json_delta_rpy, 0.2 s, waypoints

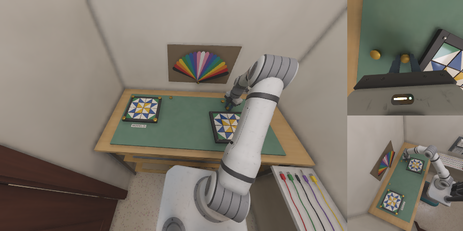R 645 -147 26, 0 0 -100, -82 -57 0, 26. Base. Camera -2 162 672, 61 10 -78, 16 -99 0

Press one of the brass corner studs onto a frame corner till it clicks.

{"arm": {"position": {"x": -0.2, "y": -0.1, "z": 0.2}, "rotation": {"roll": 0.0, "pitch": -0.1, "yaw": 0.0}, "grip": 0.00}}
